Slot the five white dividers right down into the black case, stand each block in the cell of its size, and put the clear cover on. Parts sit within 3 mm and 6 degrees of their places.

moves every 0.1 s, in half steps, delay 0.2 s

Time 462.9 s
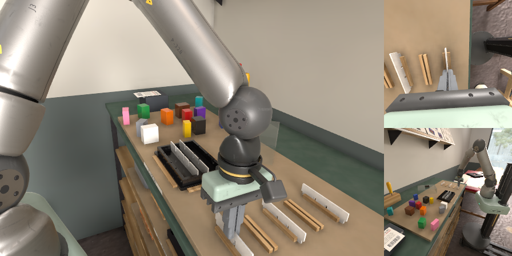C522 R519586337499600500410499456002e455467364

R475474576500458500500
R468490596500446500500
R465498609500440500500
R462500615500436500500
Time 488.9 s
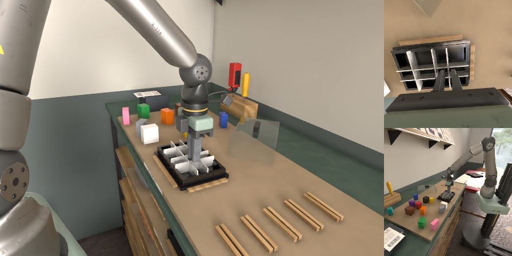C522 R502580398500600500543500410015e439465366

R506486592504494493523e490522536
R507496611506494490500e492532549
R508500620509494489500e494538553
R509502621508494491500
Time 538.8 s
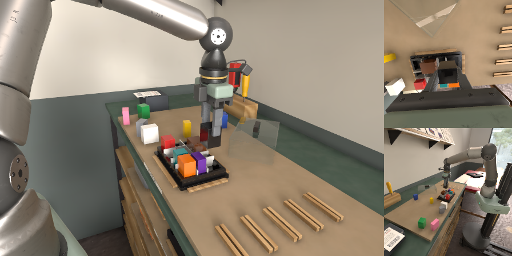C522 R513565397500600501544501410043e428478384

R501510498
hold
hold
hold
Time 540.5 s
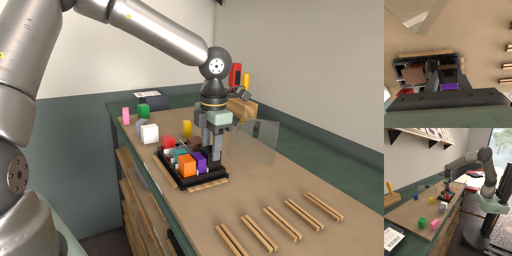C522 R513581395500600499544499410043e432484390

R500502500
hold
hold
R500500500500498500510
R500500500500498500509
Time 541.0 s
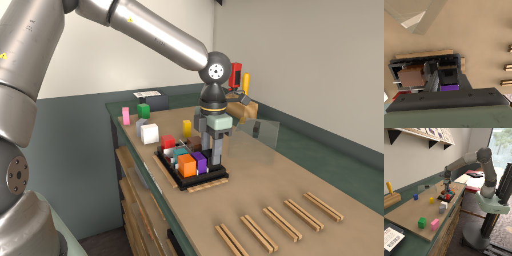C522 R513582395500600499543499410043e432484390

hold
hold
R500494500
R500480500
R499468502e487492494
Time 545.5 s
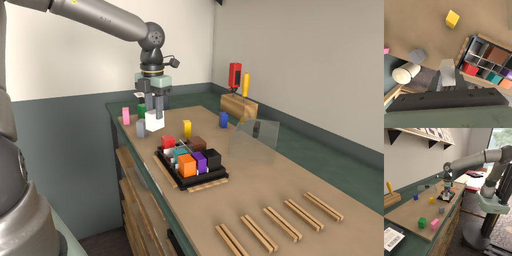C522 R473566432500600501583501445031e404479380

R539498439499426502500e544460464
R538500440498426499500e541464464
R534500445500430497500e541466461
R529498457500446500500e534476469
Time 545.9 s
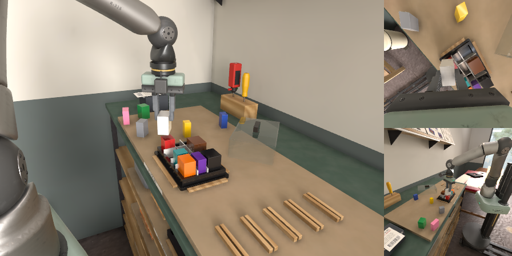C522 R483565416499600500600501507031e417466369

R520500470500464500500e524486478
R510508485500480500500e512494492
R502512494
R500508500
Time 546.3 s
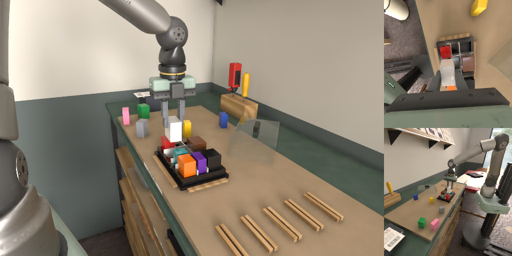C522 R488565408500600500591500541031e422463364

R500502500
hold
hold
R498510499
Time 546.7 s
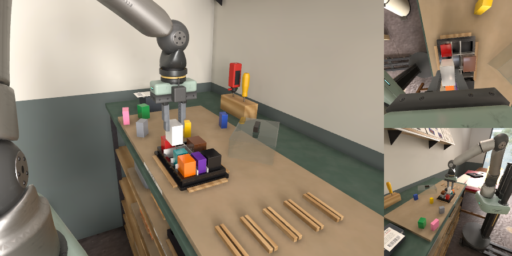C522 R488566407500600500590500543031e423463364

R497520497
R498526499
R500528500
R500528500
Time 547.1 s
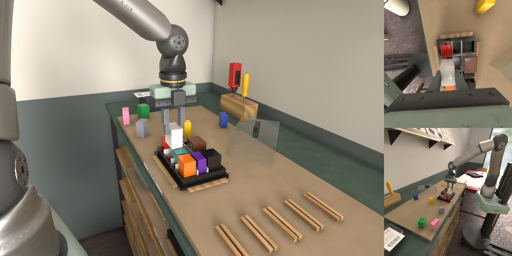C522 R488570407500600500590500543031e423464366

R500526500500498500500
R502522501
R502518501
R500522500e500510516
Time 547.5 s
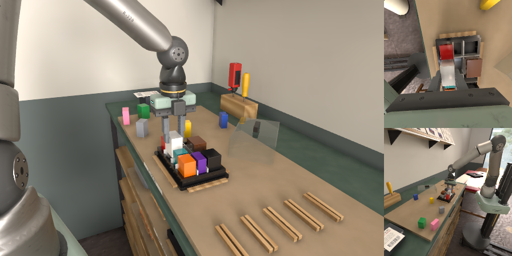C522 R488576407500600500590500544031e424465369

R500528500e500512518
R500524500e504510514
R500514500e502504507
R500506500e500502503
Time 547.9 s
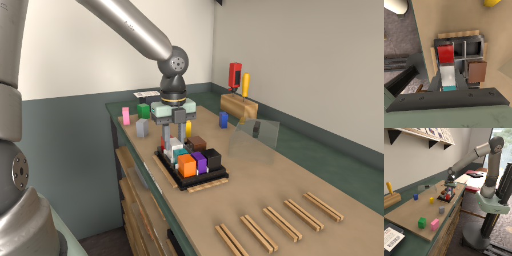C522 R488582407500600500590500544031e425468373

hold
hold
hold
R500500500500500500510
R500500500500500500509
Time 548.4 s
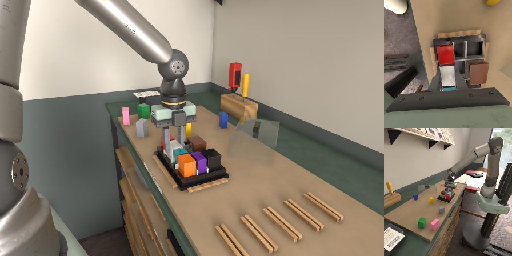C522 R488583407500600500590500544031e425468373

hold
hold
R500494500
R500480500
R497468503500498500514
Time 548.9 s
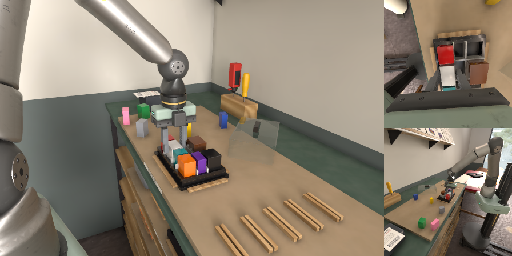C522 R488583407500600500590500544040e425468373

R492460509500496500500
R481466528500486500500
R463484555500470500500e482504506
R450496581500460500500e479516519
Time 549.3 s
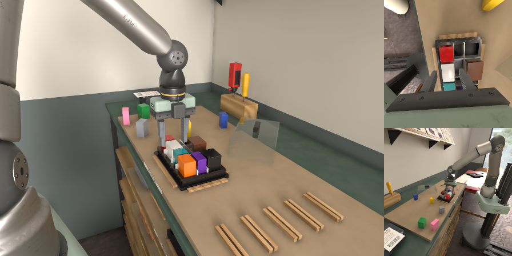C522 R488576408500600500589500545054e424466369

R441500594500452500500e481522526
R437500599500448500500e481524528
R433502603500448500500e484526531
R434502602500448500500e487530534
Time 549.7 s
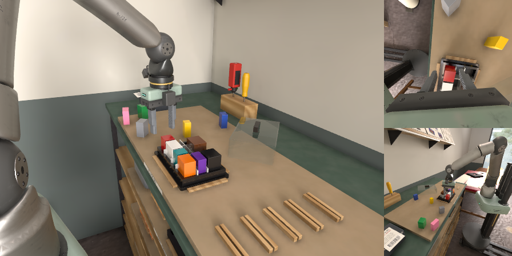C522 R477574424500600500572500569054e420468372

R437500599500450500500e490532536
R444500584502456501500e494530532
R461502561502468501500e496524523
R477506536502480501500
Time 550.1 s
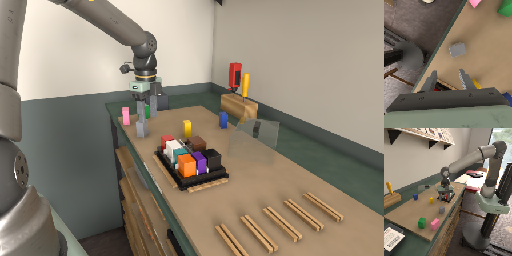C522 R461574450500600499535500594054e417477382

R490512518
R498512506
R500506500
hold
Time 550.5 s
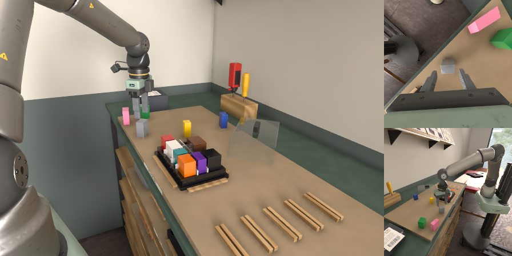C522 R457576457500600500523500597054e417480385

hold
hold
R500516500
R498532499501502498500
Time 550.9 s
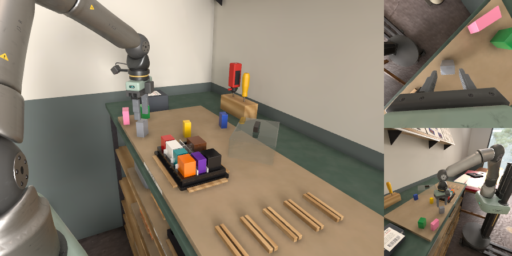C522 R456576457500600500523500597054e417480385

R498536499
R498532499500502500500
R500522500
R500508500500500500460
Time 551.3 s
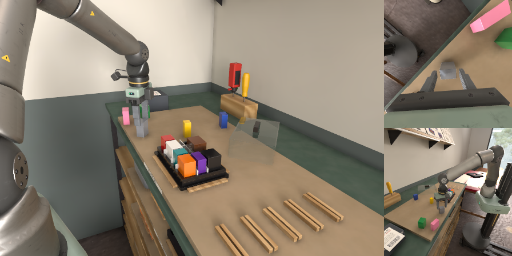C522 R456582456500600501524499597054e416481386

R500502500500500500460
R500502500500500500460
R500502500500500500490
R500502500500500500490
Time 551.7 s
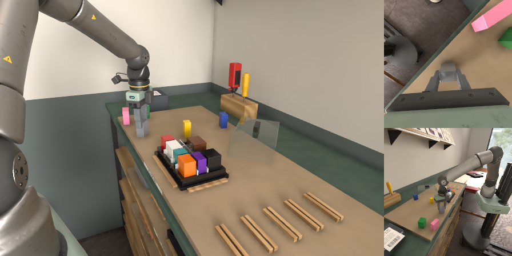C522 R456584456500600500525500597039e417483387

R500502500500500500490
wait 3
R507490495500502500500
R516474485500508500500e498488487
R538444464500518500500
R557422443500528500500
R576422426500536500500
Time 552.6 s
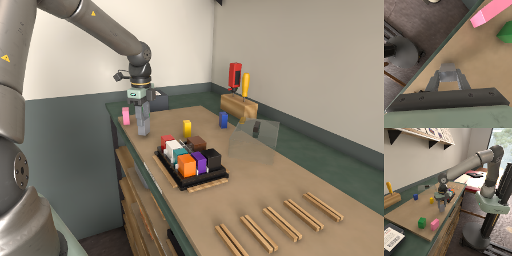C522 R460578452500600500532500595039e417479384

R584438417497540500500e521458457
R588464415497540500500e520472470
R587488414500540500500e525480480
R588498415500542500500e529486485
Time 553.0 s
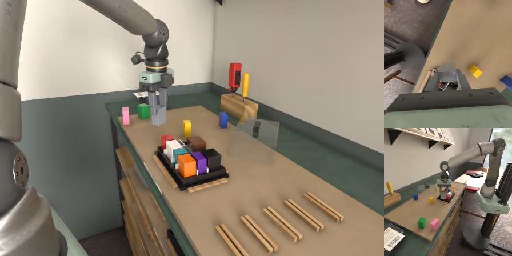C522 R476565437500600500555500584039e421471375

R590500414498542499500e532492490
R587500417498542499500e534494495
R580500421500538500500e534498497
R565500437500530500500e528500501
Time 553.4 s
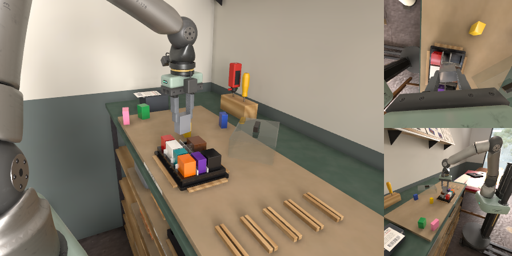C522 R498564415500600500581500558039e429467371

R545502457500522500500e521502503
R522508477
R508512491498504499500
R501508498
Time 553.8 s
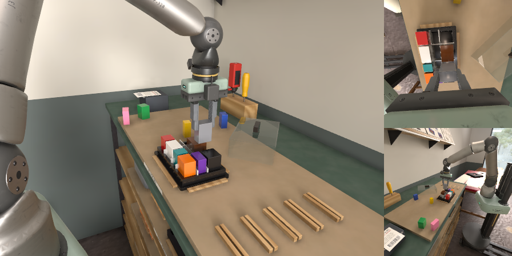C522 R509565405500600501590500544039e435467371

hold
hold
R499510502
R499520502502498501500
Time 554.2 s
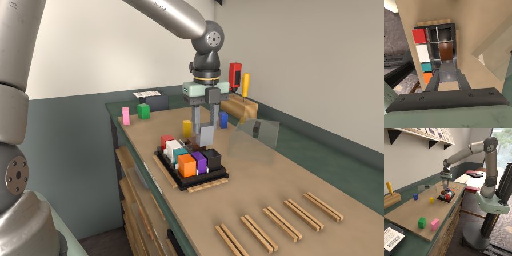C522 R509566405500600500590500543039e435467372

R500526500
R500528500
R499528502
R500526500
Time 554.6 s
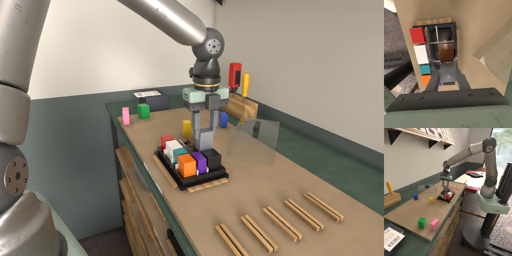C522 R509571405500600501590500544039e436468373

R498522499
R498520499e500510513
R500524500
R500528500
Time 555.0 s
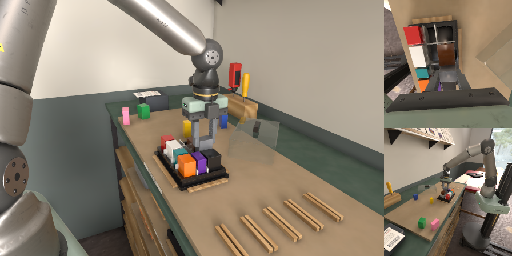C522 R509577405500600500590500544039e437471377

R501522498
R500514500
hold
R500502500
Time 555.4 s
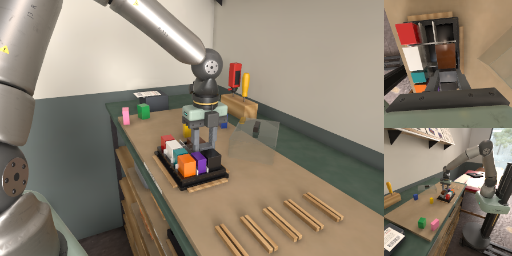C522 R509582405500600500590500544039e438473379

hold
hold
R500502500500500500510
R500502500500500500509
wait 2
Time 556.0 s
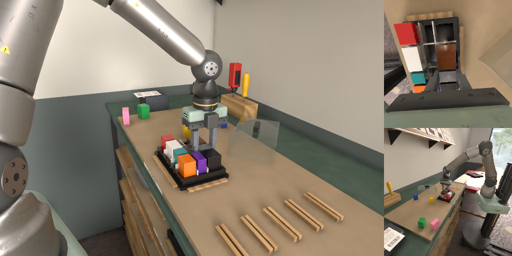C522 R509583405500600501590500544049e438473379

R500492500
R500480500
R499468504500502500506
R494460510500504500500
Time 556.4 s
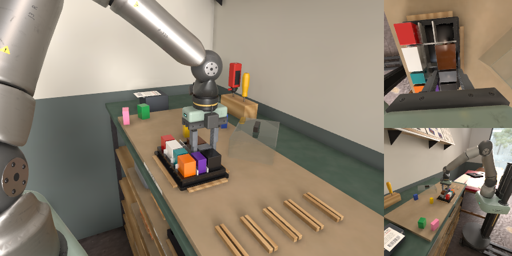C522 R509582405500600500590500544048e438473379

R481468528501512498500e473496498
R466484555503522497500e460512513
R451498579503532497500e452522525
R443500594503538497500e447528531
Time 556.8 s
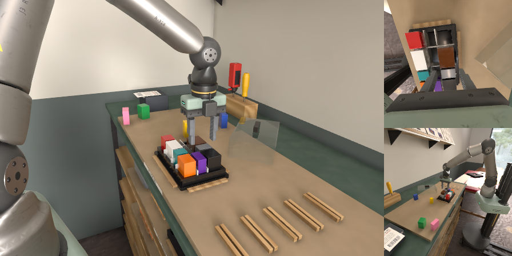C522 R507574408500600501592499539054e435470376

R437500601505540497500e444534531
R436502603507542495500e444540531
R436500603505542497500e447542531
R437500604507542498500e453546531
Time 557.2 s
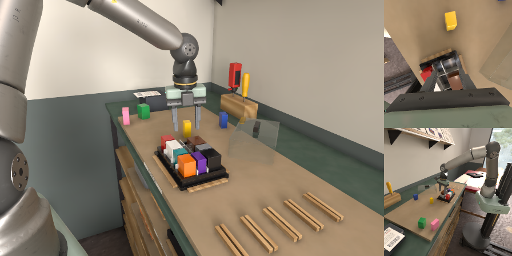C522 R495574428504600503599496513054e423477383

R439502603508542497500e458550530
R437500601508542497500e461552530
R436500603508542499500e468554531
R436500603510542501500e477558530
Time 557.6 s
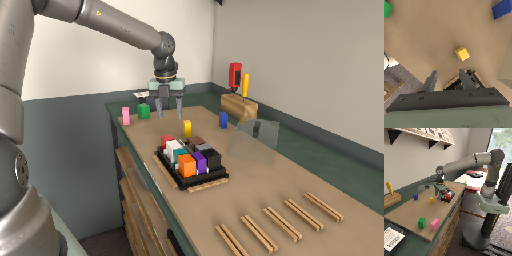C522 R481574451508599506598493480054e412487390

R437500604511542499500e484560531
R437500601510542498500e494562532
R440500601510540498500e507564532
R441500600511540499500e521564534
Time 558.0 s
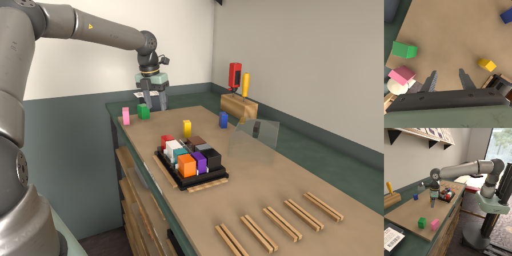C522 R464574477512599510584495446054e406504399

R448500585510534501500e531558532
R465500562509524502500e535546524
R480504538506516502500
R494510516
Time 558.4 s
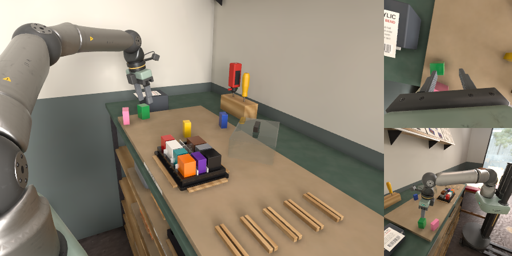C522 R453574495516598511567497426054e410515404

R499510504
hold
hold
hold
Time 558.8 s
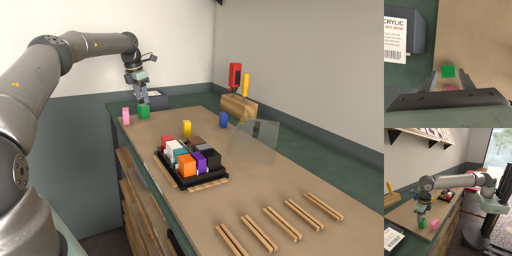C522 R450576500516598513562500421054e414520407

R502516501
R500534503501498498500
R499540502
R498534499500500500500
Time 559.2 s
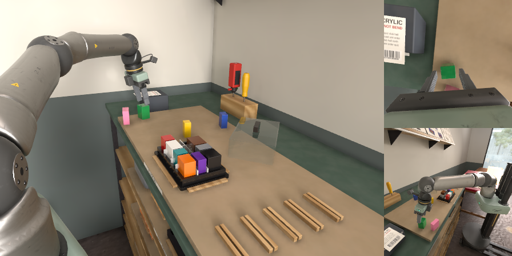C522 R450578501516598513562500422054e414520407

R500520500
R500508500500500500460
R500504500500500500460
R500502500500500500460
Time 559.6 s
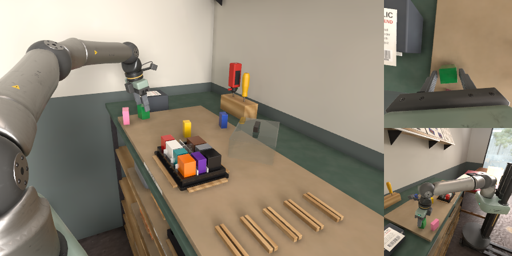C522 R450584501516598513562500422053e413523407

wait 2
R501494498
R504480495500504500500
R513450482500514500500
R527430462500526500500
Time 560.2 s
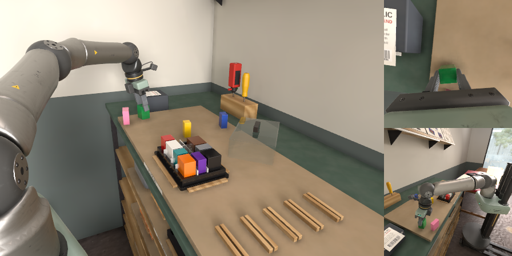C522 R450584501516598513562500422039e413523407

R540428437500542500500e471450478
R555440418500556500500e465454476
R561464407500564500500e470462477
R565486403498566499500e476474482
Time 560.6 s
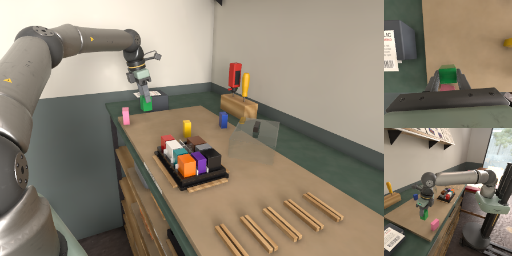C522 R456571492518598510545500411039e409514403

R565496403498566499500e481486489
R566498401498568499500e488492492
R566500401498568499500e495494496
R565502403500568500500e503496500
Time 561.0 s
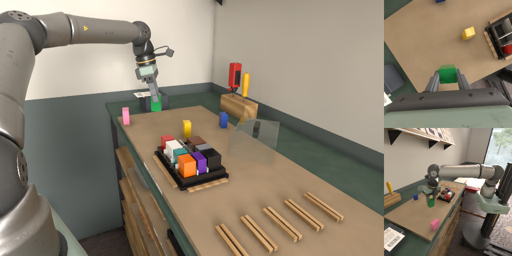C522 R470566471521598500497501400039e403507399

R563500401499568502500e510500503
R562500403497566500500e516502506
R562500406498566499500e522502508
R560500409498562499500e526504509
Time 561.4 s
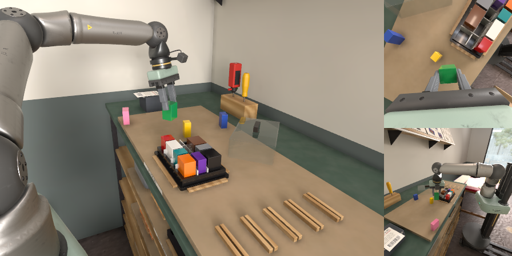C522 R484566449517598490447501415039e403506399

R548500425500550500500e526504509
R534500445500538500500
R519500469498522499500
R508500488498508499500
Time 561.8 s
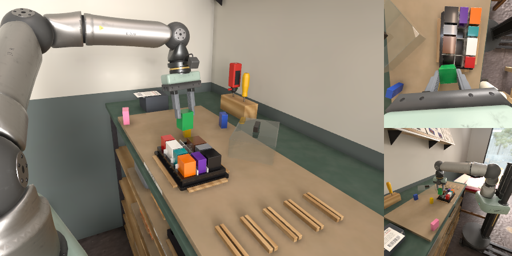C522 R496566430511598483415500447039e408506400

R501500498500502500500
hold
hold
hold
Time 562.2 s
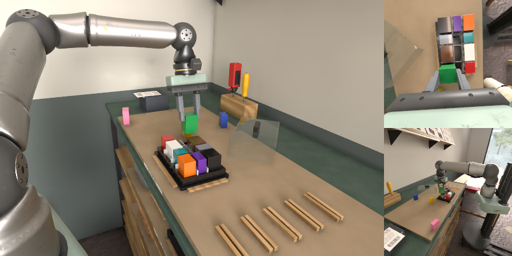C522 R499566425509598482410501457039e410506401

R500508500
R499518502499500502500
R500526503
R502528501
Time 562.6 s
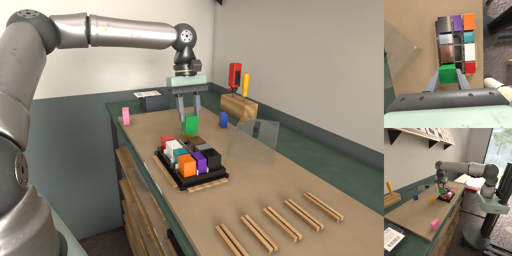C522 R499568426509598481410500456039e410507401

R501528498
R498526499
R498522499
R500520497e496514505
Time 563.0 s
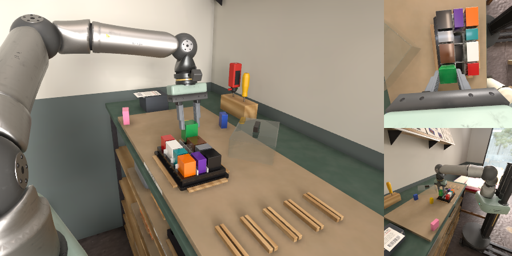C522 R499575426509598481410500456039e410509402

R500524497e495518506
R500528500
R499524502
R500514500
